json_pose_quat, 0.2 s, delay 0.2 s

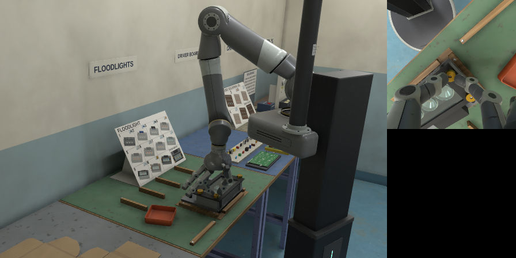R 284 178 113, 0 0 -100, 35 94 0, 10, tips 0 -18 176, 30 125 156, 0 15 178, -30 125 157. Base. Camera -789 1114 830, 76 -57 -31, -59 -81 4
{"arm": {"position": [0.284, 0.178, 0.113], "rotation": [0.000, 0.179, 0.984, -0.002], "gripper": 0.010, "thumb": [0.000, -0.018, 0.176], "index": [0.030, 0.125, 0.156], "middle": [0.000, 0.015, 0.178], "ring": [-0.030, 0.125, 0.157]}, "base": [0.000, 0.000, 0.000]}

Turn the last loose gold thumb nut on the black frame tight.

{"arm": {"position": [0.283, 0.179, 0.113], "rotation": [-0.002, -0.089, 0.996, -0.003], "gripper": 0.000, "thumb": [0.000, -0.010, 0.176], "middle": [0.000, 0.008, 0.178]}}
